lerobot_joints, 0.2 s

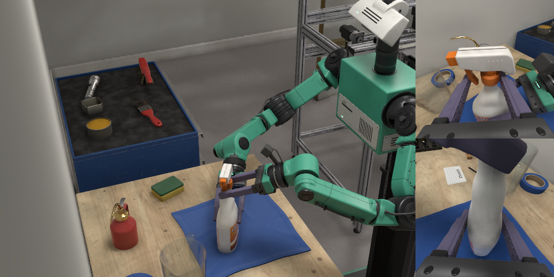R joints 51 14 -50 61 -102 43 -43, 595 107 94, 41 73 -55, 87 -50 0, 56. L joints 26 37 -14 102 -123 49 -11, 601 116 211, 80 -46 -37, -50 -87 1, 53. Torso joints 824. Camera 991 1247 1138, -25 -81 -54, -95 32 -4
{"right_j1.pos": 50.5, "right_j2.pos": 13.6, "right_j3.pos": -50.5, "right_j4.pos": 60.6, "right_j5.pos": -101.9, "right_j6.pos": 43.2, "right_j7.pos": -42.7, "right_grip.pos": 70, "left_j1.pos": 26.4, "left_j2.pos": 37.3, "left_j3.pos": -13.6, "left_j4.pos": 102.1, "left_j5.pos": -123.1, "left_j6.pos": 49.1, "left_j7.pos": -11.3, "left_grip.pos": 66, "t1.pos": 824.2}

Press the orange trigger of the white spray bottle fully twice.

{"right_j1.pos": 50.5, "right_j2.pos": 13.8, "right_j3.pos": -50.5, "right_j4.pos": 60.9, "right_j5.pos": -102.1, "right_j6.pos": 43.2, "right_j7.pos": -42.2, "right_grip.pos": 59, "left_j1.pos": 26.4, "left_j2.pos": 37.4, "left_j3.pos": -13.5, "left_j4.pos": 102.4, "left_j5.pos": -123.9, "left_j6.pos": 49.1, "left_j7.pos": -10.8, "left_grip.pos": 54, "t1.pos": 824.2}
